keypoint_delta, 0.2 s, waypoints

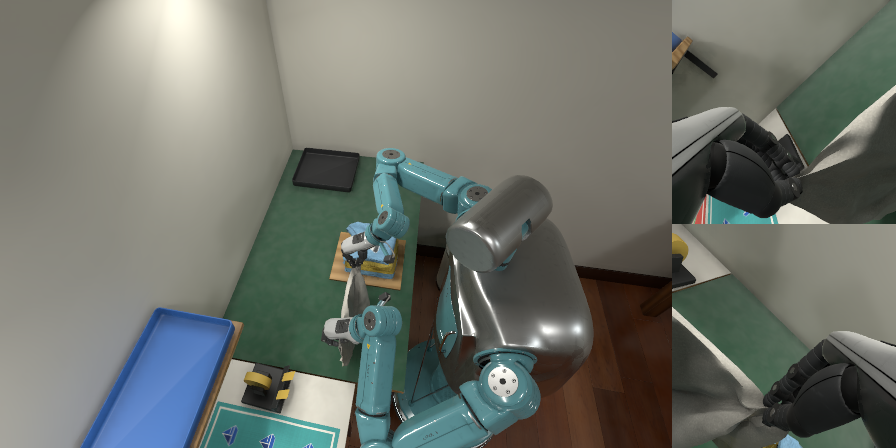R 8 973 614, 1 100 -1, -98 1 18, 0, tips 15 37 125, 23 49 125, 5 49 127. L -38 972 371, 1 100 0, 98 -1 -18, 0, tips 16 -42 122, 22 -57 124, 4 -57 124. Base. Camera 1195, -4 78 62, 100 5 0

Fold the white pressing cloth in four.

R505504495518498496518501496t502521492i496489496m500492496 L505505495514497498523500497t500492497i499507497m500503499 B500500500
